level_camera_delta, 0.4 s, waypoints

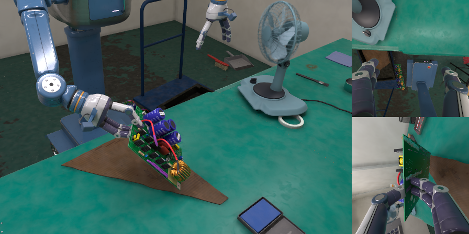R -75 516 645, 92 39 -8, -39 92 3, 0, tips 0 -7 145, 12 8 146, -12 8 146. L 168 461 1114, 0 100 0, -78 0 -63, 126, tips 0 75 145, 12 -74 147, -12 -74 147. Camera 713, 3 60 80, 100 -5 0

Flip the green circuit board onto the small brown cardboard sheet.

R435618516500501525500t500530478i500477488m500482492 L499499501500500500500
